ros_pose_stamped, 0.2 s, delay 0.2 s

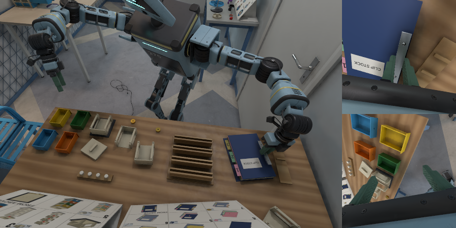R 633 -244 962, 23 34 -91, -50 -76 -41, 100. L 351 731 846, 10 -11 -99, -60 78 -15, 17. Base. Camera 913 569 1583, -54 -33 -78, -54 84 2
right_pose: {position: {x: 0.6333, y: -0.2442, z: 0.9620}, orientation: {x: -0.937, y: 0.280, z: -0.062, w: 0.201}}
right_gripper: {position: 0.1001}
left_pose: {position: {x: 0.3514, y: 0.7310, z: 0.8460}, orientation: {x: -0.323, y: 0.943, z: -0.069, w: 0.031}}
left_gripper: {position: 0.0168}
base: {forward: 0.0000, left: 0.0000, turn_left: 0.000}

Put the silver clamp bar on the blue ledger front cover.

right_pose: {position: {x: 0.6334, y: -0.2443, z: 0.9620}, orientation: {x: -0.937, y: 0.280, z: -0.062, w: 0.201}}
left_pose: {position: {x: 0.3526, y: 0.7275, z: 0.8415}, orientation: {x: -0.326, y: 0.945, z: 0.005, w: 0.009}}
left_gripper: {position: 0.0298}
base: {forward: -0.0001, left: 0.0000, turn_left: 0.000}
